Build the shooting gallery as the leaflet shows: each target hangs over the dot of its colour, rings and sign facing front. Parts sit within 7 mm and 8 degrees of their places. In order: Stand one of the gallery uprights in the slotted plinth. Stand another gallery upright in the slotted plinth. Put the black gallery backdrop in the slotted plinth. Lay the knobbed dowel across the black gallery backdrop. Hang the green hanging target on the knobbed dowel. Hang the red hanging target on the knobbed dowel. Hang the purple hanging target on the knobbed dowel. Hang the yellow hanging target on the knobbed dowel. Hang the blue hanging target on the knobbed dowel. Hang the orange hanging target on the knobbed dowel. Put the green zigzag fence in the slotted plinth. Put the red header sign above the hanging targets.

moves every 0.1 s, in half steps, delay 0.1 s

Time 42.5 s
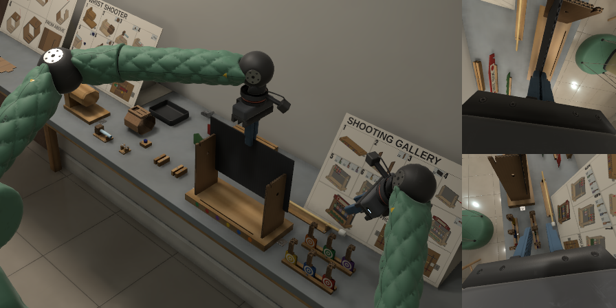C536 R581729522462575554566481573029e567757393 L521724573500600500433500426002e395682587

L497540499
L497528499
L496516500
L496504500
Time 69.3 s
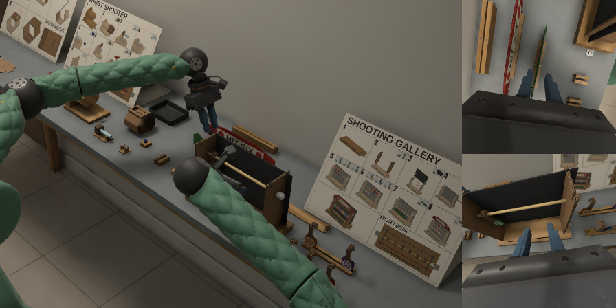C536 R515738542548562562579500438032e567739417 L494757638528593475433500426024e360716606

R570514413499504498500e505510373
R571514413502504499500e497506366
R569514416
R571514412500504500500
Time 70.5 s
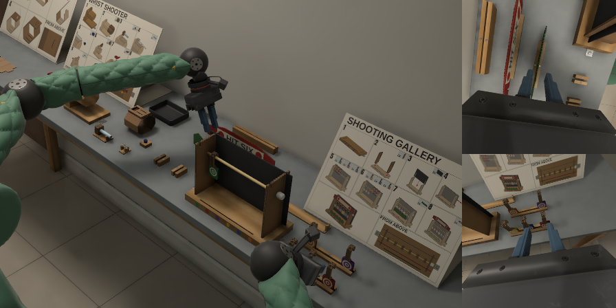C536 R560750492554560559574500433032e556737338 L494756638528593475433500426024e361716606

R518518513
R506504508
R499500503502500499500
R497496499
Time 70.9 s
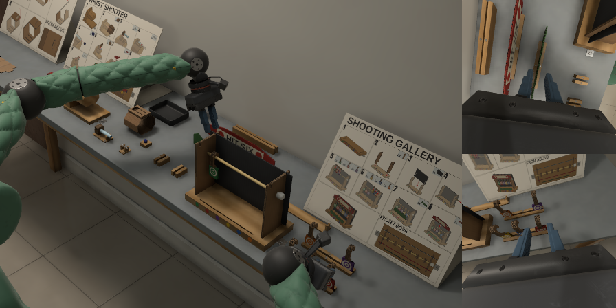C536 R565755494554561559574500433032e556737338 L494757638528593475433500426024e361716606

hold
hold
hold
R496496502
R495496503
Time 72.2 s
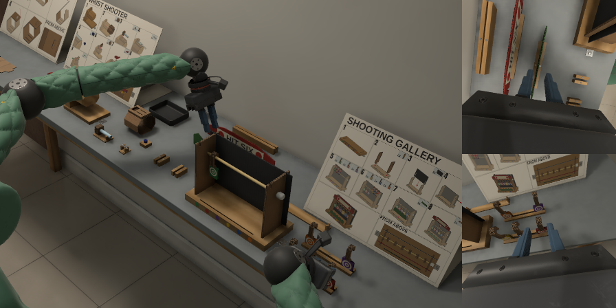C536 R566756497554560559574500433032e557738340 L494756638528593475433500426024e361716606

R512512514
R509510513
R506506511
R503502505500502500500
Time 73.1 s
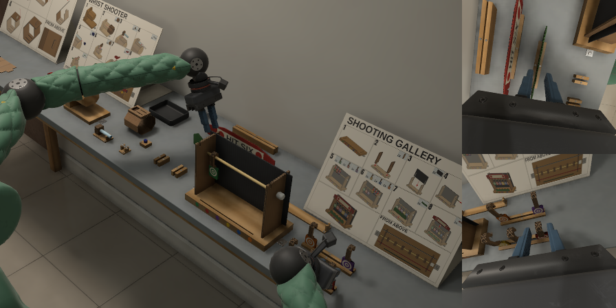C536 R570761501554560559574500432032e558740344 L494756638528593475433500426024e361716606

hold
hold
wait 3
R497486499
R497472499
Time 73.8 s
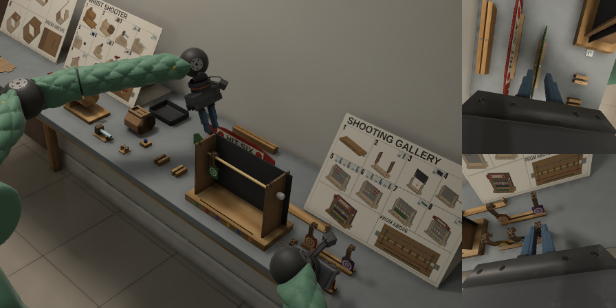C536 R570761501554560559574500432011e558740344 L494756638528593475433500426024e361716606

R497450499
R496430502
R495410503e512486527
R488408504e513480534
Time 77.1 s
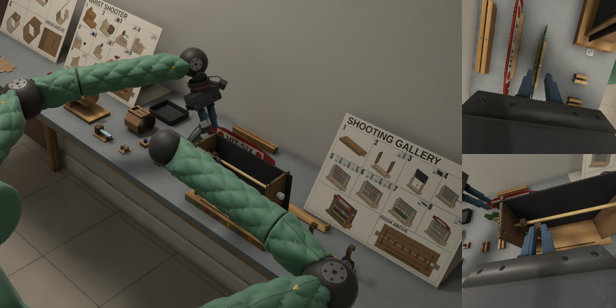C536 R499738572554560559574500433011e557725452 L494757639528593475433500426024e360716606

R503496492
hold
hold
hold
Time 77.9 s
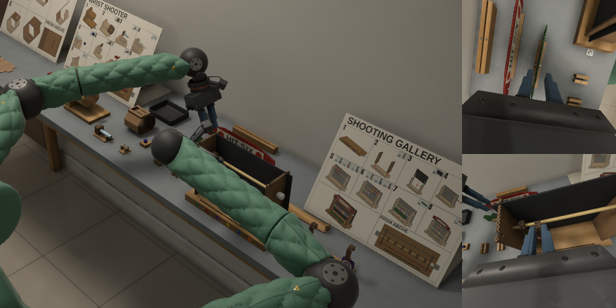C536 R501738573554560559574500433011e557725452 L494757639528593475433500426024e360716606

R515506515
R508510507
R503510501
R502508499500502500511
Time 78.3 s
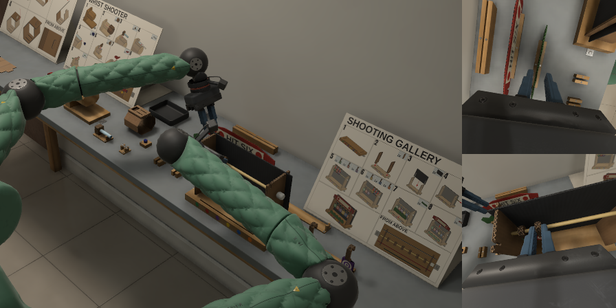C536 R503740576554560559574500433011e557726452 L494757639528593475433500426024e360716606

R501504497
hold
hold
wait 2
R495490491
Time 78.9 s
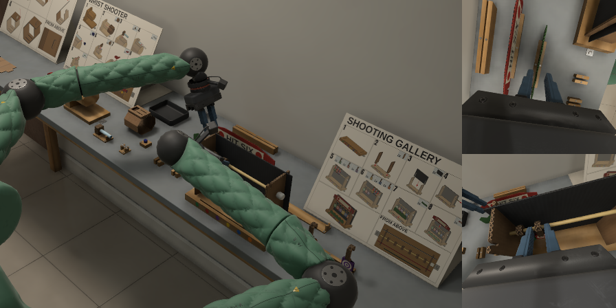C536 R503741576554561558573500432022e557727452 L494757638528593475433500426024e360716606

R487484484
R476470472
R469462462500500500510
R472460456e504482491
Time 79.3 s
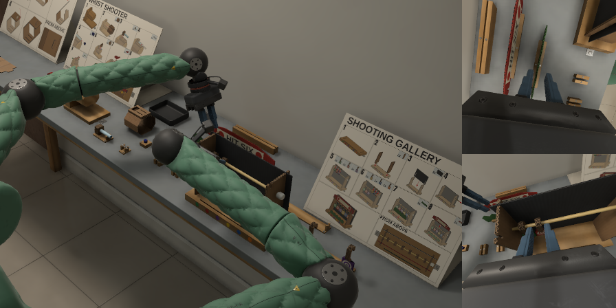C536 R500737572554560559574500432022e557726452 L494757639528593475433500426024e360716606

R484468452
R510482447502500499500
R538500444
R560512434
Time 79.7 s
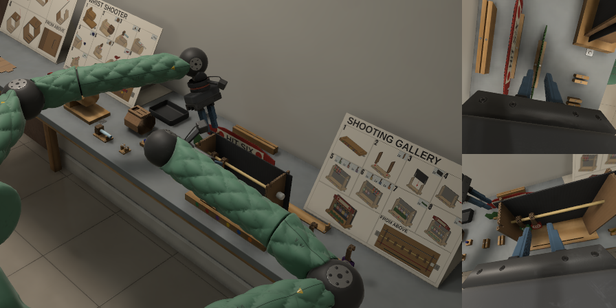C536 R499733562554560559574500432032e559722448 L494756638528593475433500426024e360716606

R571516429
R573516425502500499500e530522389
R576516421e527522380
R574514422e521524381
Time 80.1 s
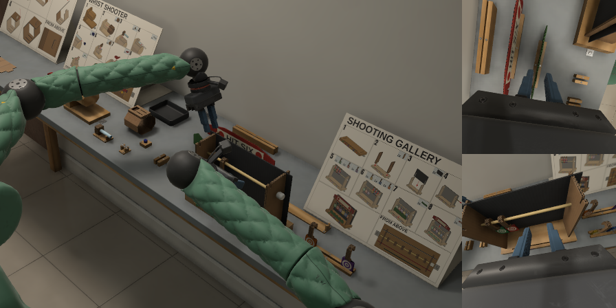C536 R514737547555559560574500432032e566726426 L494757638528593475433500426024e360716606

R573516425501500497500e514522382
R575516429e509518380
R580518428
R583516434
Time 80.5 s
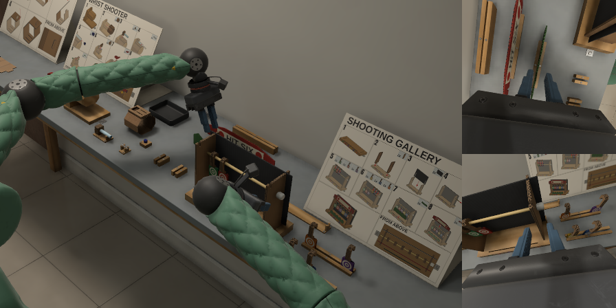C536 R530740532555558560574500433032e569729400 L494756638528593475433500426024e360716606

R585516439502500499500
R586516444e489510393
R587516443
R587514443502500499500
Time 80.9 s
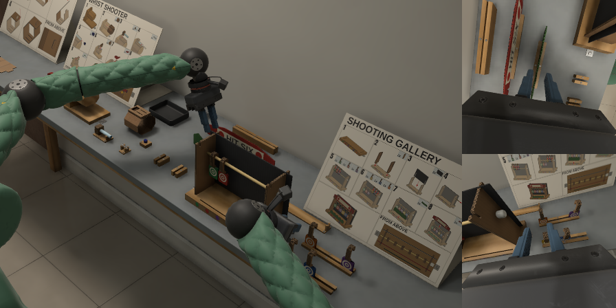C536 R549745519555557560574500433032e567732374 L494757638528593475433500426024e361717606

R586514445
R585516451501500497500e478504428
R580520462
R569526484
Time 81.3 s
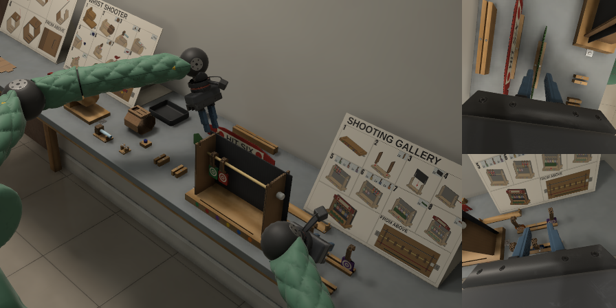C536 R568749508556556561574500433032e562734354 L494756638528593475433500426024e361716606

R554530508
R534522518
R517514516502500499500
hold
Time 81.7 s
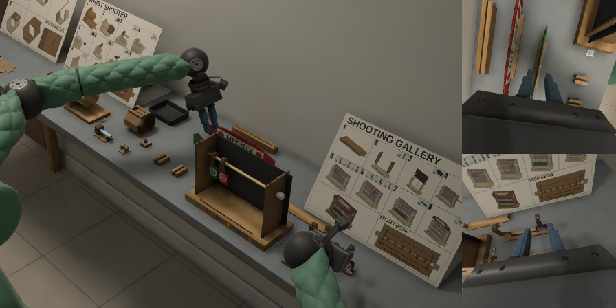C536 R579755509556556561574500433032e561735350 L494757638528593475433500426024e361716606

R498496501
hold
hold
hold
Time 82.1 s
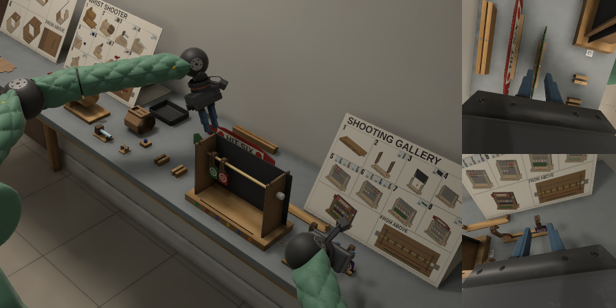C536 R579755510556556561574500433032e561735351 L494756638528593475433500426024e361716606

hold
R496496500
R493494504
hold
hold
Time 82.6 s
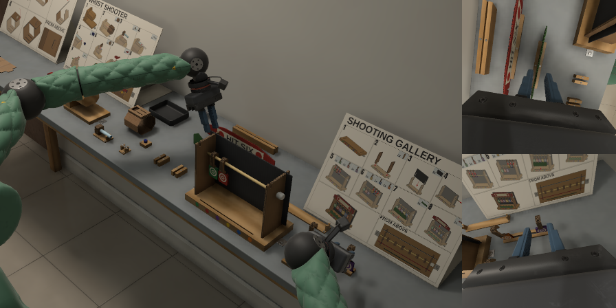C536 R579755510556556561574500433032e561735351 L494756638528593475433500426024e361716606

hold
R502500504
R506506508
R509510513
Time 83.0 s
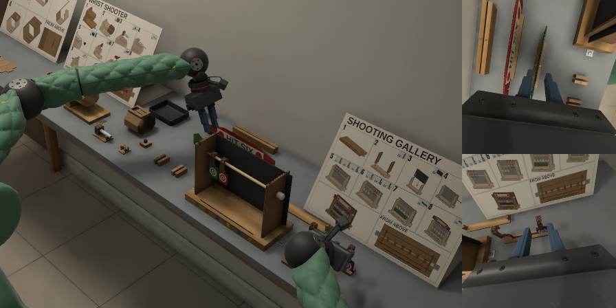C536 R579755511556556561574500433032e562736352 L494756638528593475433500426024e361716606

R513512516
R514512518
R513512516
R511508512
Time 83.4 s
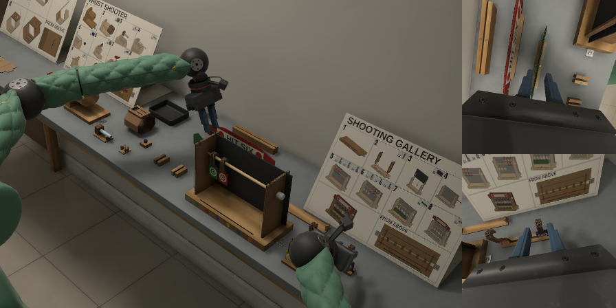C536 R582759515556556561574500433032e562737355 L494757638528593475433500426024e361716606

R507506510
hold
R498498501
hold
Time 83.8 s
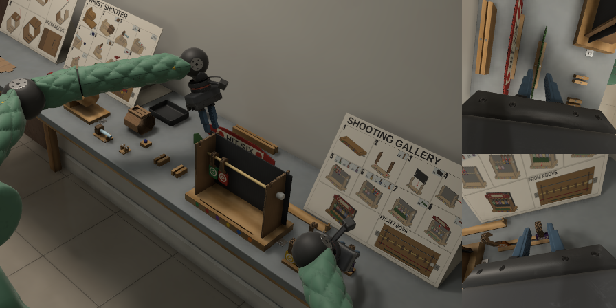C536 R584761516556556561574500433032e563738357 L494756638528593475433500426024e360716606

R497496499500500500468
hold
hold
hold
hold
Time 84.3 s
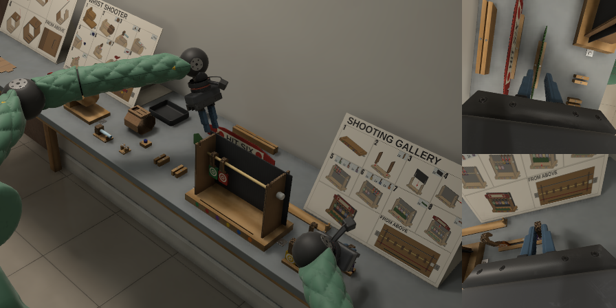C536 R584761516556556561574500433012e563738357 L494756638528593475433500426024e360716606

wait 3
R498486501e505494509
R498472501
R497448499
R497430499
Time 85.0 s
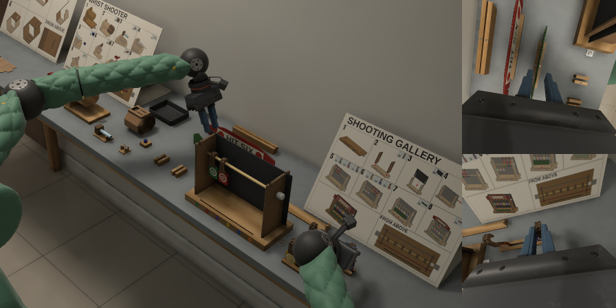C536 R584758516556556561574500433011e563736357 L494757638528593475433500426024e361717606

R495414498
R488408502
R469424505e510480527 L497498499
R447450507e508482532
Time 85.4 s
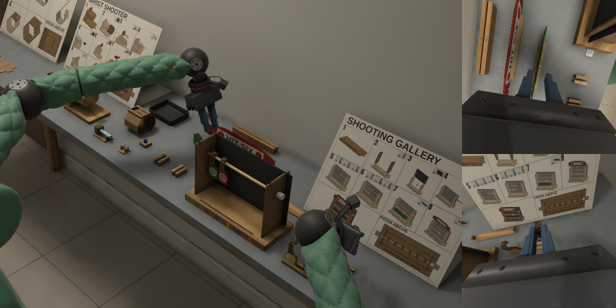C536 R583742516556556561574500433011e564733359 L494756638528593475433500426024e361717606

R420472511
R401488514
R390496515
R389498516e513496559
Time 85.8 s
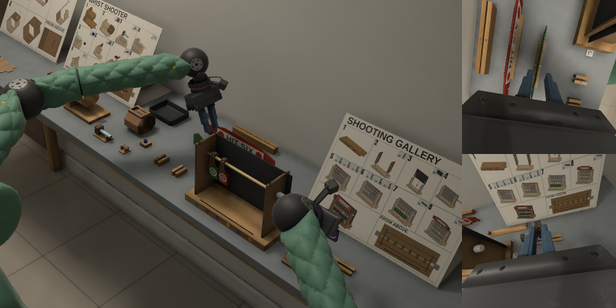C536 R568736518556556561574500433011e565730364 L494757638528593475433500426024e360716606

R388500514
R389498516
R389498520
R390498527e511494598 Le519506497
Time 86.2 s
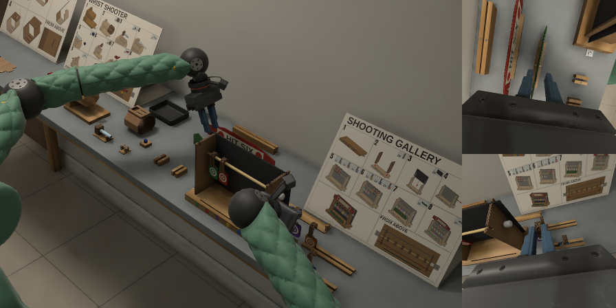C536 R545736522556556561574500433011e568729377 L494756638528593475433500426024e361716606

R397498536e506490610
R403498551e503498625
R410500566e497502635
R419502574e490500634
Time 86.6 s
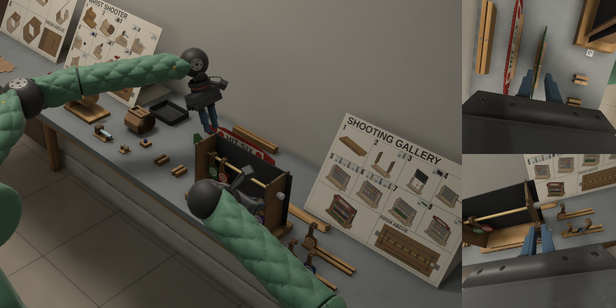C536 R523736530556556561574500433011e569727399 L494756638528593475433500426024e361715606

R422500580e482496634
R427500580
R442502578
R461502580
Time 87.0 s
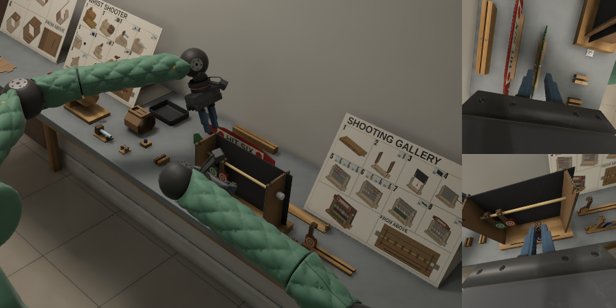C536 R507737546556556561574500432011e566725427 L494757638528593475433500426024e361716606

R490502571
R512500557e490506532
R521498539
R517498520
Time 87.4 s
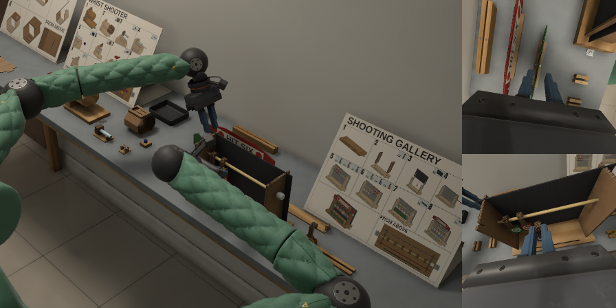C536 R504738562556556561574499432011e561726441 L494757638528593475433500426024e360716606

R511498508
hold
hold
hold
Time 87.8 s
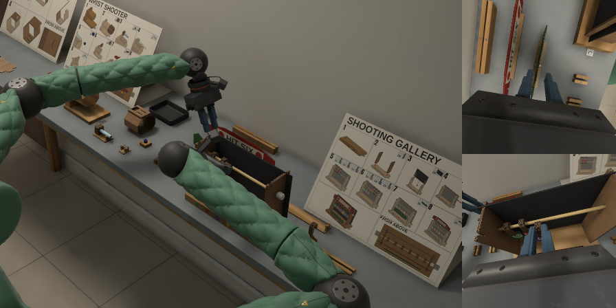C536 R506738565556556561574500433011e561726442 L494757638528593475433500426024e360715606

R499498498
R501498497
R502500495
hold
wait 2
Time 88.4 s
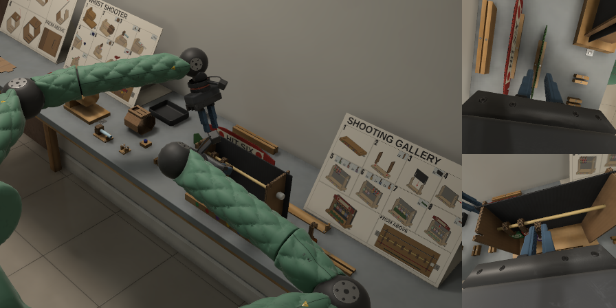C536 R506738565556556561574500433011e561726441 L494757638528593475433500426024e360715606

R505496504
R509496509
R515498515
R518498517
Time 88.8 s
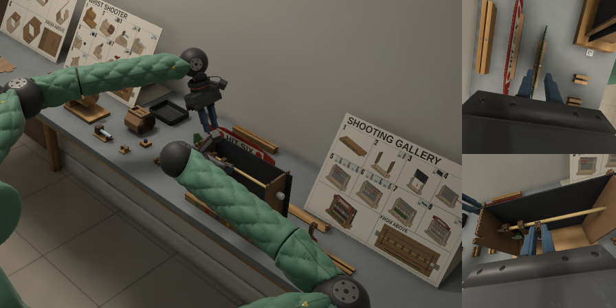C536 R507738566556556561574500433011e561726442 L494757638528593475433500426024e360715606

R516504514
R508508507
R503510501
R502508499500500500511
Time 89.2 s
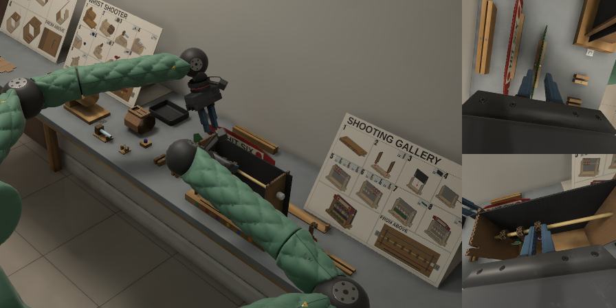C536 R511740569556556561574500433011e561727442 L494757638528593475433500426024e360715606

R501504497
hold
hold
hold
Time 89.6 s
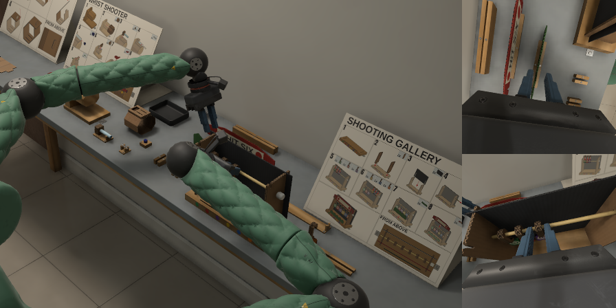C536 R511741569556556561574500433022e561728442 L494757638528593475433500426024e360715606

R499498498
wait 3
R494492492
R487484484
R476472472
R469466462500500500510e501484497
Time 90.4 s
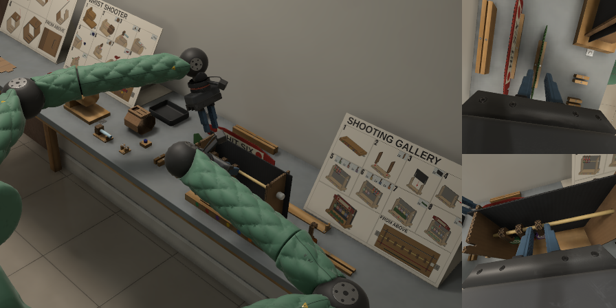C536 R510740568556556561574500433022e561728442 L494757638528593475433500426024e360715606

R469466455
R478470450
R502486444
R526502439
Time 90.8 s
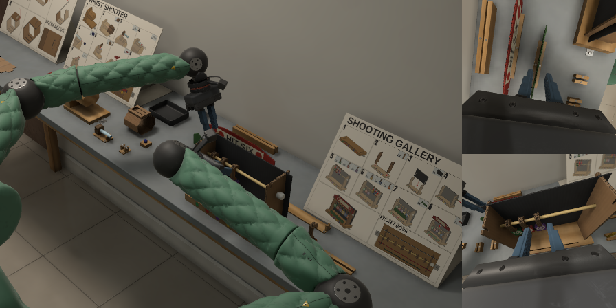C536 R504734560556556561574500433032e562724440 L494756638528593475433500426024e360716606

R544516429499500503500e523520415
R555522419e525524394
R557524415496500502500e523526386
R556526414496500502500e517524382
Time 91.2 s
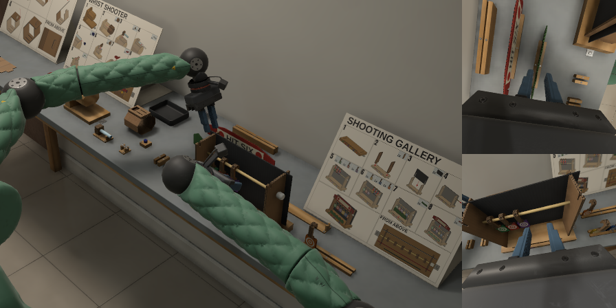C536 R512737545555557561574500433032e567726422 L494756638528593475433500426024e360715606

R555522416e509522384
R556522418498500501500e504520380
R559526415496500502500e499520374
R558524417e492516378
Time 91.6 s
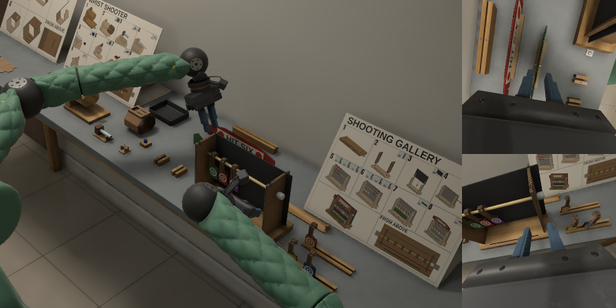C536 R524743528555558560574500433032e569730396 L494757638528593475433500426024e360716606

R557524427
R551526446498500501500
R546530476
R539532502
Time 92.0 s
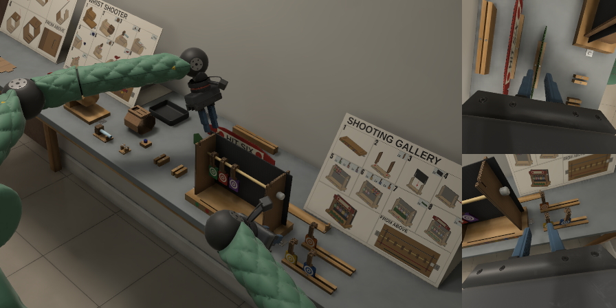C536 R537748512554559560574500433032e567733371 L494756638528593475433500426024e360716606

R527528513
R515516512
R506504506
hold
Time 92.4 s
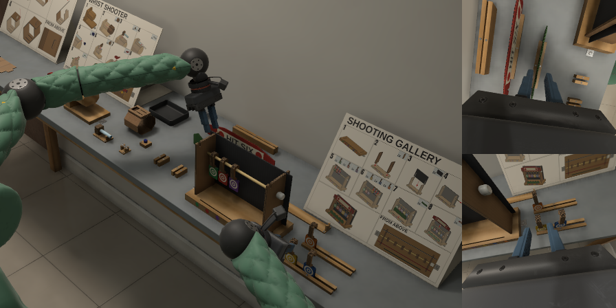C536 R543755514554560559574499433032e566735368 L494757638528593475433500426024e361716606

hold
hold
hold
hold
R496496502
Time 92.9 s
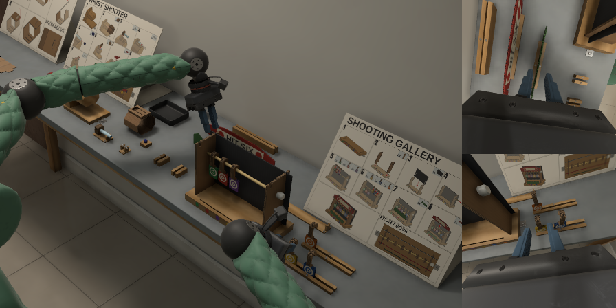C536 R544755514554560559574499433032e566735368 L494757638528593475433500426024e361716606

R495496503
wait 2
R497496499
hold
R498498501
R503504505
